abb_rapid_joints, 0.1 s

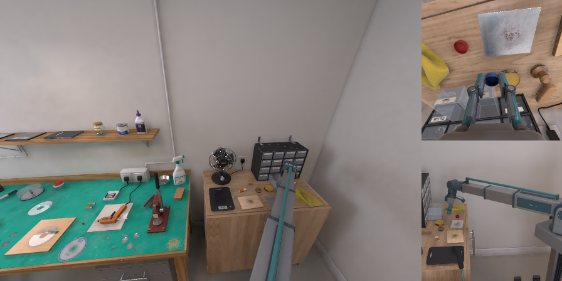R joints 64 88 194 168 6 -81 -29, 446 -753 79, 14 -7 -99, 58 81 3, 28. Torso joints 658. Base. Camera 33 122 861, 77 -48 -43, -53 -85 0
MoveAbsJ [63.8,88.3,194.2,167.9,5.6,-80.9,-28.7], vmax, fine, tool0;
g_MoveTo 28.5;
Set_torso [658.3];
Set_base [0.0,0.0,0.0];

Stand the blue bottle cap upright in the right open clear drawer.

MoveAbsJ [63.9,90.0,198.7,172.6,5.1,-81.6,-16.6], vmax, fine, tool0;
g_MoveTo 22.7;
Set_base [0.1,0.1,0.0];
